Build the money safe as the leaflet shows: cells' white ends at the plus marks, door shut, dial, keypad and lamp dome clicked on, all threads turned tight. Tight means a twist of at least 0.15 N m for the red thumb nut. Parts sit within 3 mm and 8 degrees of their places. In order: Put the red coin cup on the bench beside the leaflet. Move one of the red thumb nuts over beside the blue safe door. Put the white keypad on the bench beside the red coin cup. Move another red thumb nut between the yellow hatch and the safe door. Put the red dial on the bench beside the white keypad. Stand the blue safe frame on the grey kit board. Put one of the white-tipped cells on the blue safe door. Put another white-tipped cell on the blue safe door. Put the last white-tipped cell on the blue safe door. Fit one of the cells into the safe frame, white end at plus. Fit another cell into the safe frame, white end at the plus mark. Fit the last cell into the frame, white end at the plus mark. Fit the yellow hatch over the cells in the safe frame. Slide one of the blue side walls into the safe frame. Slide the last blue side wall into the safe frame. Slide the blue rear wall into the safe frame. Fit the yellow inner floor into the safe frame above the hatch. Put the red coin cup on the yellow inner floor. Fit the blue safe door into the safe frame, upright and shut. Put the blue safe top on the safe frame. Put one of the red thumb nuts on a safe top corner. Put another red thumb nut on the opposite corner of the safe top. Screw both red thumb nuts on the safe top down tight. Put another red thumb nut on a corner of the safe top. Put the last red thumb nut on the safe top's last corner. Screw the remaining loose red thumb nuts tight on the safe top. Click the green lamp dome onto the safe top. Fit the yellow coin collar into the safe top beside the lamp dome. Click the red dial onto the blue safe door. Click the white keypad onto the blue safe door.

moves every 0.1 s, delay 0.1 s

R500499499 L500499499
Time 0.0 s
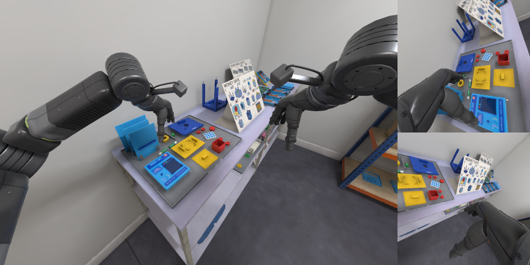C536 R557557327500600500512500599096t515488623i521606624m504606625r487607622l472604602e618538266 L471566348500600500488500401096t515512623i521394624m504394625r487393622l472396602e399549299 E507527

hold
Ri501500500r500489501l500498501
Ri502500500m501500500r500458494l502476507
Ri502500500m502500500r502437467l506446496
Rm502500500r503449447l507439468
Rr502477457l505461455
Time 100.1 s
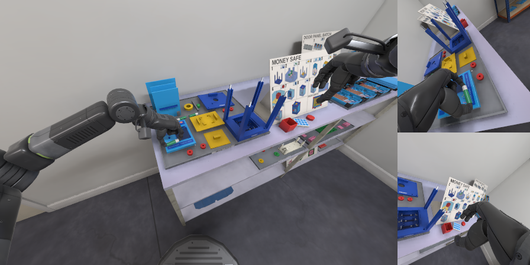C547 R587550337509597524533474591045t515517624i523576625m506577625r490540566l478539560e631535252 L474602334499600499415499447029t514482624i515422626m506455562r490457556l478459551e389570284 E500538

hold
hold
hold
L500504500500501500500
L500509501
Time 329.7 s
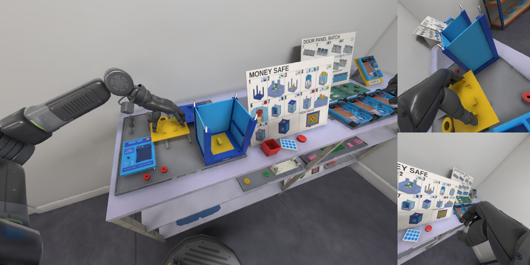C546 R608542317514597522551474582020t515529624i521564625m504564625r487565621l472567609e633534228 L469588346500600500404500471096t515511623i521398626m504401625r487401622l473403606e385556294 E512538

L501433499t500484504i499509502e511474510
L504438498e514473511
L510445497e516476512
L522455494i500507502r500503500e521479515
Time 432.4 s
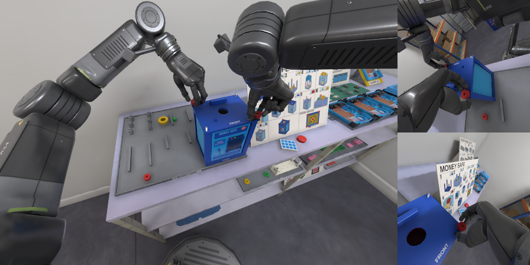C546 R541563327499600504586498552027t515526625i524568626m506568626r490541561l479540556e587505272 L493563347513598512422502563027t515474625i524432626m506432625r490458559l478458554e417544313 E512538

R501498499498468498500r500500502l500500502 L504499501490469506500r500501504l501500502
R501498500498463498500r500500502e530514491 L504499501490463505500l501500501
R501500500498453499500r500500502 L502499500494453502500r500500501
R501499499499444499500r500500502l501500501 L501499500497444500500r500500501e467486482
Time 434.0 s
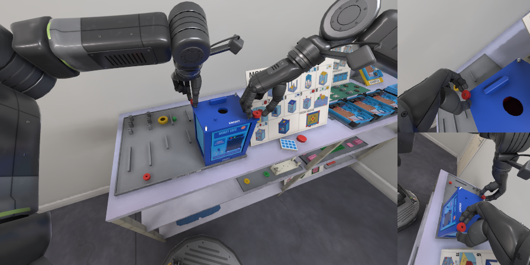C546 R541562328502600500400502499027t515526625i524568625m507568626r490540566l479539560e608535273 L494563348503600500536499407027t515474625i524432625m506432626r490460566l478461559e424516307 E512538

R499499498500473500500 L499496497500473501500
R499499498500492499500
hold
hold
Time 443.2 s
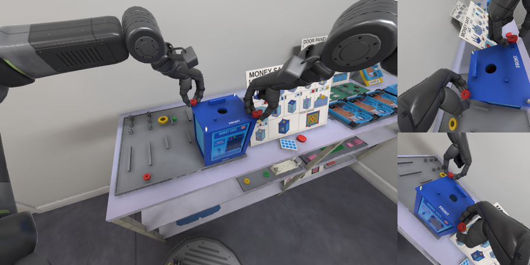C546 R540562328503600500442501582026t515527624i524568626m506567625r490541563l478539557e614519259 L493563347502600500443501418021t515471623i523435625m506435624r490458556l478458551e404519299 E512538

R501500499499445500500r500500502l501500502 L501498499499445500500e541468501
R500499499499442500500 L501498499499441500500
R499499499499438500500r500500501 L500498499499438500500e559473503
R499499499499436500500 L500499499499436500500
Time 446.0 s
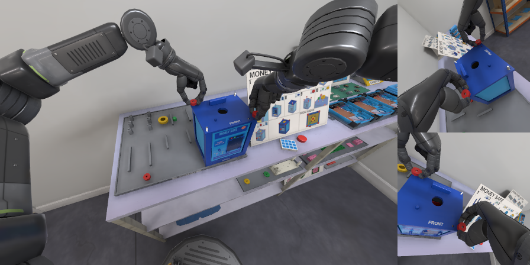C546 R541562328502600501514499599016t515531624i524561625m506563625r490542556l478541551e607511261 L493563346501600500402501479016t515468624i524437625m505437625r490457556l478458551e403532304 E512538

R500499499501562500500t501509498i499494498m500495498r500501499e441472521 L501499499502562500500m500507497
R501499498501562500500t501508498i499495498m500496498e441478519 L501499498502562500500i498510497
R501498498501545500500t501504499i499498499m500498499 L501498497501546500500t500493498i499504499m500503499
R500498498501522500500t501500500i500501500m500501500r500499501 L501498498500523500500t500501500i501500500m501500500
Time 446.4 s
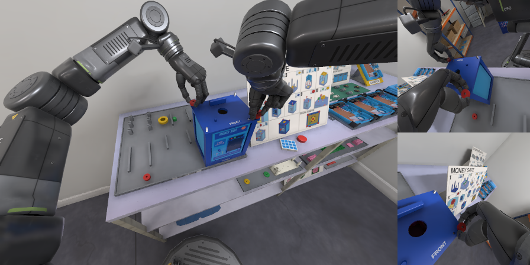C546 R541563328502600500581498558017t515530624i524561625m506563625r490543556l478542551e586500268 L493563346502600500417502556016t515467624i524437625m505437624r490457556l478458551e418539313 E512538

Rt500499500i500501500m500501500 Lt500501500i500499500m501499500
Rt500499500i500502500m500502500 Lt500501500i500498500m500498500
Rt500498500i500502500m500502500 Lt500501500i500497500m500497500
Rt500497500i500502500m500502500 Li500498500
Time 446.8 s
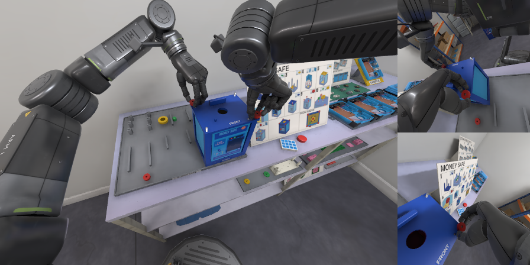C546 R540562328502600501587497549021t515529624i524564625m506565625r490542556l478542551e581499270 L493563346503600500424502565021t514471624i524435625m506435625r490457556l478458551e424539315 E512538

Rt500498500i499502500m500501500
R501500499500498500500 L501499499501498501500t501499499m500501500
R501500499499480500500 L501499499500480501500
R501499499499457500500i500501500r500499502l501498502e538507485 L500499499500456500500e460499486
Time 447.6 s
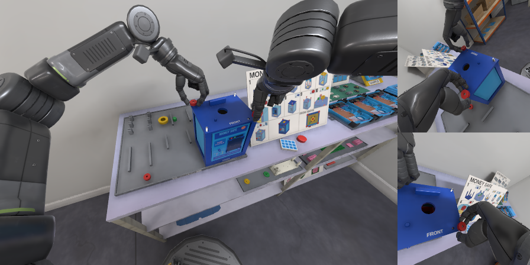C546 R540563328503600500519500598026t515527624i524567625m506567625r490541562l478540555e602507262 L493563347501600500401501485022t515471623i524433625m506434625r490457556l478458551e405535307 E512538

R501499500500448500500r500499503l500500502 L501499499500447499500e487453475
R501499499499449500500r500500502l501500502 L500499498499449499500
R501498499499450501500r500500502 L500498499499450499500
R500499500499449501500r500500502l500500502e516545511 L500499499499449500500e518468494
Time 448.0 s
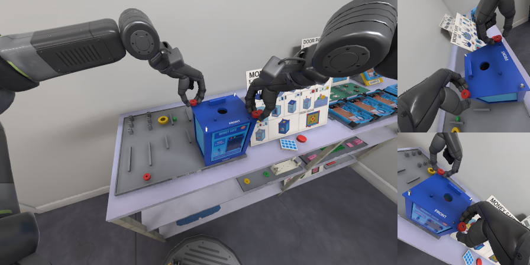C546 R541562328503600500460501592026t514527624i524567625m507568625r490540565l479539557e612516259 L493563346502600500427501431022t515471623i524433625m506434625r490457556l478458551e402522300 E512538

R500499500499447501500l500500502 L500499499500447500500
R501499500499446500500 L500498499500445500500e538467500
R500499499499443500500 L500498500499442500500
R499499499499439500500l500500501 L500498499499439500500e557472504
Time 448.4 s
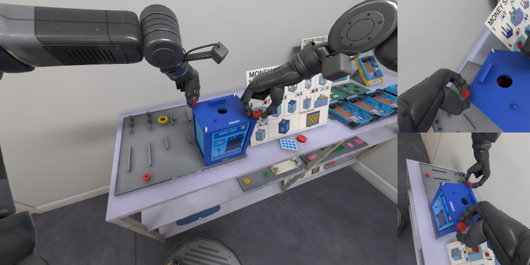C546 R541562328503600500410502543026t514527624i524567625m507568625r490540566l479539559e615530264 L493563346502600500491500400022t515471623i524433625m506434625r490457556l478458551e411510298 E512538

R499500499499437500500 L500499499499437500500
R499499499499437500500 L500499499499437501500e564482502
R499500499499456499500 L500499498499456501500t500499501
R499499499500480499500
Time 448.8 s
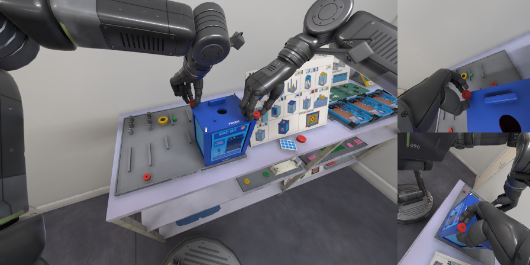C546 R540563328501600501407501464026t514527624i524567625m507568625r490540566l478539560e603537278 L493564347502600501566499425023t515472623i524433625m506434625r490457556l478458551e433502300 E512538

R499498498500495499500 L499498498500495500500
R499498498 Lt501499500
hold
Rt501505500i500495500m500495500 L500500499i500504500m500504501r500503510l501503509
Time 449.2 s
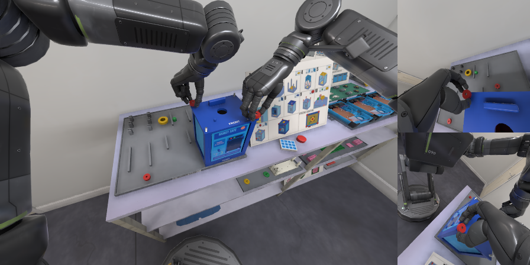C546 R541563328502600501411502455026t514526624i524567625m507568625r490540566l478539560e599537281 L493563347502600501573499432022t515471624i524433625m506435625r490457556l478458551e438501300 E512538

R499499500500501499500 L500500499499501500500t500501500
R499499500500502499500i500495500m500495500 Lt500501500i500504500
Rt501508498i499497499m499498499r500500499l501500499 L499499499500501500500t501487497i499504499m500504498r500500502l500500501
R499499499501512500500t502519493i499493497m499493496r500500497l501500497 L500499499500512500500t503472490i498511496m500511494r500499498l500500498
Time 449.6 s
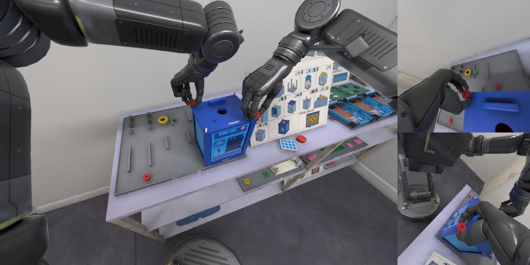C546 R540563328503600500410502456020t515529625i524563626m507563625r490540566l478539560e599537281 L493563347502600500572499431020t515472624i524436625m506438626r490460566l479461559e438501300 E512538

R500499499501533500500t502525490i498490496m499491495e526498480 L500499499501534500500t504464484i497516494m499515492r500500497l501500497e470502496
R500498498502553501500t502523491r500500497l501500497 L499498499501553500500t503469486i497515494m499513493r500500497
R499498498502561501500t502524491i498487495m500490496r500500497l501500497e538488462 L499498498501561500500t503471488i497516494m499514493r500500497l501499497e441516495
R499498499502561501500t503530486i497482493m500486494r500500497 L499498499501560500500t502475490i498515495m500512495r500500497
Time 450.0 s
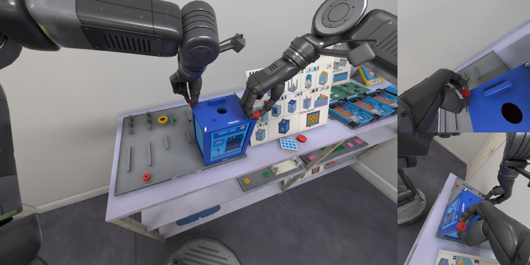C546 R541562328503600501400503503016t515532623i524564625m506563624r490540563l479539556e607536274 L493563346501600500531499405014t516467623i524436625m505439624r490460563l479461557e428501298 E512538

R499498499502557501500m500487494r500500497l500500498e518473468 L499498499501558499500t501477491i498514495m501511495r500500497l500500498e449527497
R499498499502554501500t504531487i497483494m499486494r500500497l500500498 L499499499501555499500t501480493i498511497m501509497r500500497l500500498
R499498499502552501500t504529488m499487495 L500499498501552499500t500483494i498509497m500508497l500500498
R499498499501552501500t504527489i498485495m500488495r500501498l500501498e492468490 L501499499502551499500t500485495i499508498m500507497r500499498l500499498
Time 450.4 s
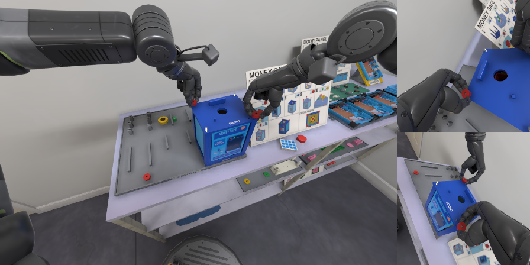C546 R541563328503600501430502571015t514532624i523563625m506562624r490540559l479539553e616527262 L493563347501600500457500410015t515467624i524436625m506438625r490460559l479460553e408512298 E512538

R499498499501551501500t504524491i499488496m500491496r500501498 L501499499502551500500t500488497m500506498r500499498e484543512
R499498499501553501500t503521493i499490497m500492497 L501498499502553500500t501488496m501506497l500499499e495556522
R499498500502554501500t503518494i499491497m500493497r499501499l500501499 L500499499501554500500i499507498r500499499l500499499e509553525
R500498500502557500500t503516495i498492498m500494498 L499499499500556500500t502487496i499505498
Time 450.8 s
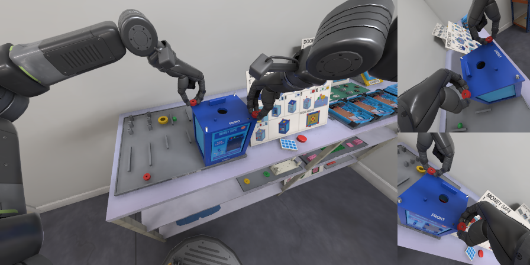C546 R541563328502600500492500600016t513531624i524562625m506562625r490541557l479540552e611515260 L493563346501600501409502458016t514469624i524437625m506439625r490459557l478459552e402528302 E512538

R500498499501559500500t503515496r500501499 L500499498501558500500t502486496i499506498m500505498r499499499l500499499
R500499499501561500500r500502499l500501500e444475522 L501499498501561500500t502483494i498508497m499507497r499499499
R501499499501564500500r500501499e438477521 L501499499501564500500t502481494i498510497m499508497
R501499498500551499500t502507498i500496499m500497499 L501498498501551500500t501491498i499504499m500504499
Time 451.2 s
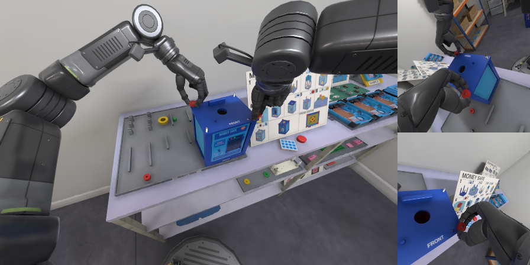C546 R540563328501600501565498576017t514531624i523563625m506562625r490542556l478541551e594504266 L493564347502600500406502535016t515468624i524437625m506439625r490458556l478458551e412540311 E512538

R501498498500527499500t500500499i500501500m500501500r500499501l500499500 L501498498501527500500t500501500i501500500m501500500r501501501
Rt500499500 Lt500502500i500499500m501499500
Rt500499500i500502500m500502500 Lt499502500i500498500m501498500
R500499498499501500500t500499500i500503500m500503500 Lt500502500i500498500m500497500
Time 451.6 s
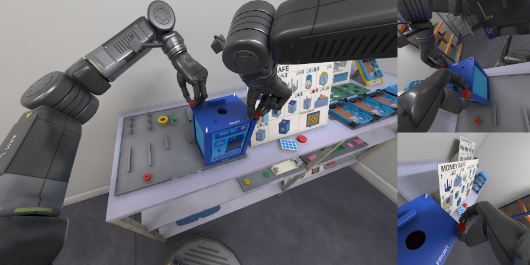C546 R541562328502600501587497550020t513528624i524564625m506563625r490541557l478541551e582500270 L493563346502600500424502565020t515471624i524435625m506437625r491459557l478458551e424540315 E512538

Rt500498500i500503500 Li500498500
Li500499500
Rt501499500m500501500r500499502l501499502 Lt500501500m500498500l500501501
R500499499500484500500r500499506l501499505 L500499499500485500500r499500503l501502503
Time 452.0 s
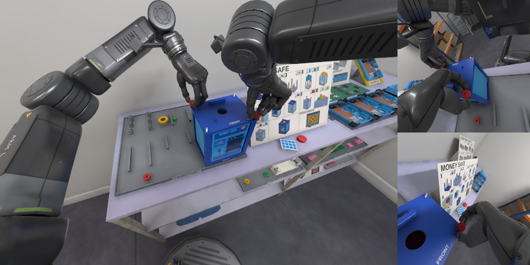C546 R541563328502600501587498549025t513527624i524567625m506566625r490541557l478541551e581500271 L493563346502600500424501564023t515472624i524433625m506435625r491459557l478458551e424540315 E512538

R500499499499461500500e533506486 L500499499500461500500t500501500r499501504l501502506e465497487
R501499498499444500500t501499500m500501500 L500499498499444500500r500501507l500500504
R501498497499439500500r500500502l500500502e554520478 L500498497499439500500l500501502
R501499498500440500500r500500502 L501498498499441499500i499499500r500500504l500500502e462480476
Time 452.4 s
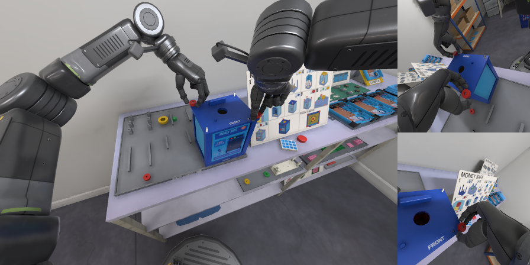C546 R540563328502600500551499586026t514526624i524567625m506567625r490540563l479540556e592502266 L493563346501600500402501518025t515473624i524433625m506433625r490460563l478460556e413539311 E512538

R501499499500444500500r500500502l500500502 L502498499500444499500e473461473
R501499499500448500500r500500502 L501499499500448499500r500500502l500500502e486453475
R501499499499449500500l500500502 L500499499500449499500r500500501l500500502
R501499499499449500500 L500499499499449499500
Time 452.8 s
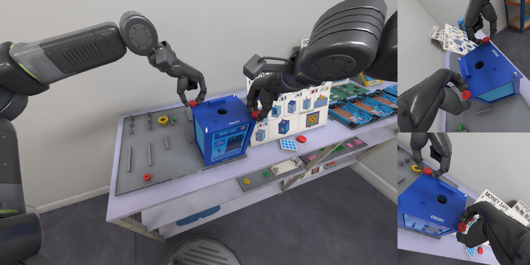C546 R540563328503600501479500598026t515526624i524567625m506568625r490540565l478540558e609512260 L493564347501600500415501447026t515473624i523432625m506433625r490460566l478460558e402527302 E512538

R501499500499449500500e517544510 L501498499499449499500e517469494
R501499500499448500500 L500499499499447500500l501501501
R501500500499446500500 L500499499499446500500e536467500
R500499499499443500500 L500498499499443500500
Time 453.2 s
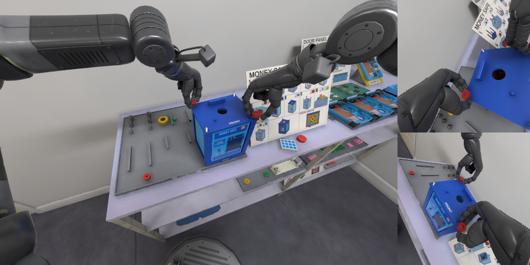C546 R541563328503600500422502562026t515526624i524567625m506568625r490540566l478539559e615527262 L493564347502600500469500405026t515473624i523432625m506433625r490460566l479461560e407514299 E512538

R499499499498440500500 L500498499499440500500e556471503
R499499499498437500500 L500499499499437501500
R499499500499436500500 L500499499499435501500e566482503
R499499499499452500500 L500499498499452501500
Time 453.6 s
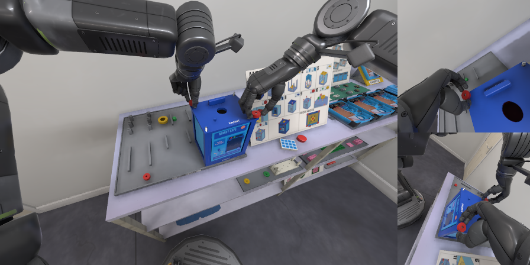C546 R540562328502600501401502486026t515526624i524567625m506568625r490540566l478539559e608536274 L493563347503600500547499412026t515474624i523432625m506433625r490460566l479461560e426503299 E512538

R499499498499475499500 L500498498500475501500
R499499498500493499500
hold
L500499498499500500500
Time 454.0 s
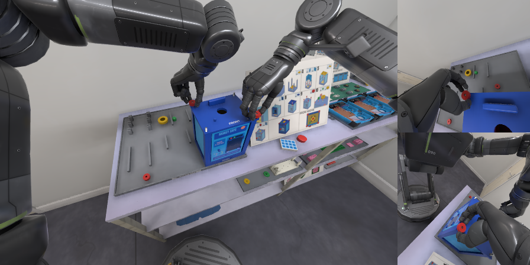C546 R540562328502600501411502455026t515526624i524567625m506568625r490540566l478539559e599537281 L493563346502600501573499432026t515474624i523432625m506433625r490460566l479461560e438501300 E512538

hold
hold
hold
Ri500499500 L499499498500501500500t500499500m500501500
R500498499500501500500t500504500i500495500m500496500 Lt500495500i500504500m500505500
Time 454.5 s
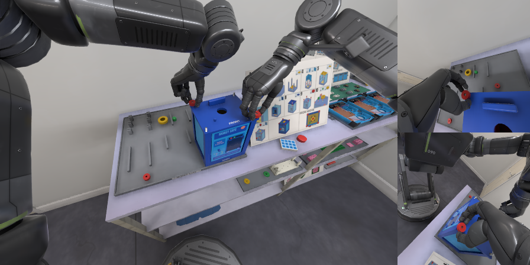C546 R540563328502600501411502455026t515526624i524567625m506568625r490540566l478539559e599537281 L493563346502600500573499432026t515474624i523432625m506433625r490460566l479461560e438501300 E512538

R500499500500502500500 L500499499500501500500
R500499500500506500500t500504500m500496500 L500499499500505500500t500496500i500504500
R500499499501524500500t501503499m500499499 L500499499501525500500t501493498i500502499m500503498e479499496
R500499499501546500500t502518494i499491497m500493497r500500498l501500498e533494473 L499499499501546500500t502479492i499509497m499510495r500500497l500500498
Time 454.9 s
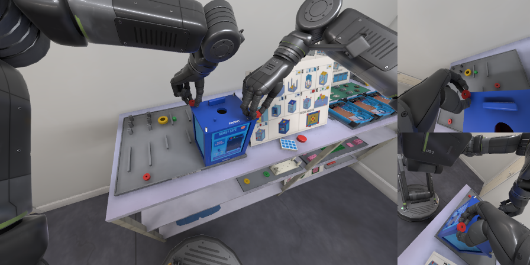C546 R540562328502600500409502458020t515528624i524563626m506564625r490540566l478539559e599537281 L493563346502600500571499430020t515471625i523436625m506436626r490460566l479461560e438501300 E512538

R500499498502559500500t504531487i497484494m500487494r500500497 L499499499501558500500t504467485i498514494m499516492
R499498499502562501500t504535484i497482492m499483492l501500497 L499499499501561500500t503467485i498515495m499517492r500500497l501500497e441522497
R499498500502559501500i497481492m499481491r500500497e523477466 L499498500501559499500t502467485i498516495m500518492r500500497l501499497e464516497
R499498500502556501500m499482492r500500497l500500498 L499498500501556499500r500500497e452530498
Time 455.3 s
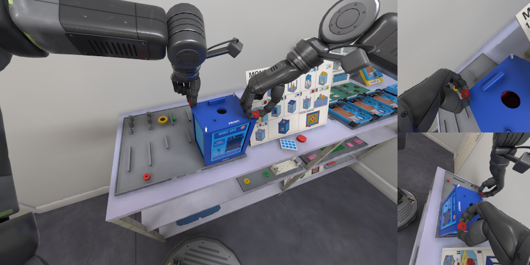C546 R541563328503600500406503535015t515532623i524561625m506563624r490540563l479540557e614532266 L493564346501600500500500400014t517467623i523438624m506437625r490460563l479461557e415506298 E512538

R500498499502553501500t504531486i497484494m499483493r500500497l500500498e503467479 L499498499502554499500t501470487i498514495m499517493r500500497l500500498
R499498499502551501500t504528488i497487495m499487494r500500497l500501498 L498500499501552499500t500474489i498511496m498514494r500500497l500500498
R499498499502551501500t503523492i497490497m500489496l501501498 L499499500501551499500t499482493i498507497m499510496l500500498e480540509
R500498499501552501500t502517494i498492497m500492496r500501497l500501498 L500499500501551499500t498487496i499504498m501507497r500499497l500499498e490552518
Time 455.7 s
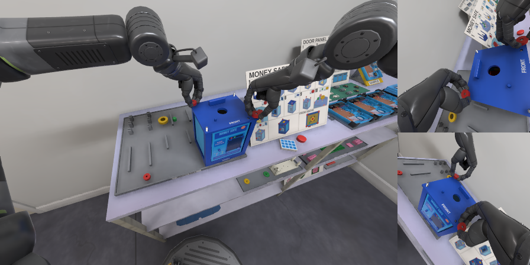C546 R541563328503600500445501583015t515532623i524560625m505563625r490540560l479540554e615523260 L493563346501600500440501420015t517467624i524438625m505437625r490460560l479461554e404517298 E512538

R500498500501553501500t502515495m500493497l500501498 L500499500501553500500t497489497i499503499m500506498l500499498e503557523
R500498500501555501500t502512496i499493498m500493497 L499499499501555500500t497491497
R500498499502558500500t502513496m500492497r499501499l500501498e455470519 L499499499501558500500t498486496i499505499m500509497r499499499l500499499
R500498499502561500500t502518494i498491497m499490496e447469520 L500499499501560500500t498483494i499507498m500510496
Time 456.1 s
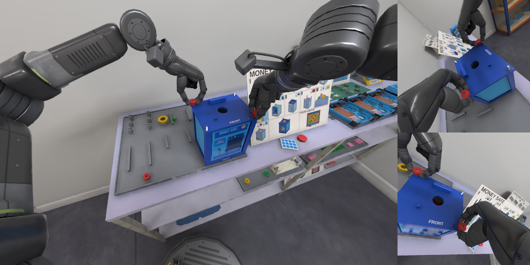C546 R541562328502600500512500599016t515531623i524561625m506564625r490541557l479541552e605510262 L493563346501600501403501477017t516468624i524437625m506437625r491459557l479460552e404535305 E512538

R501499499502563500500t502522492i498489496m499488495r499501499e440472520 L501499499501563500500t499481493i499509497m500512495r499498499l500499499
R501499499501557500500t502515496i499493498m500493497r500501500 L501499498500558500500t499487496i499506498m499508497r500499500
R501498499501536500500t500503500i500499500m501499500r501500500l500500501 L502499498500538501500t500497499i500501499m500502499r500501500l500501500
Rt500499500i500501500m500501500 Lt500501500i500498500m500499500l500501501
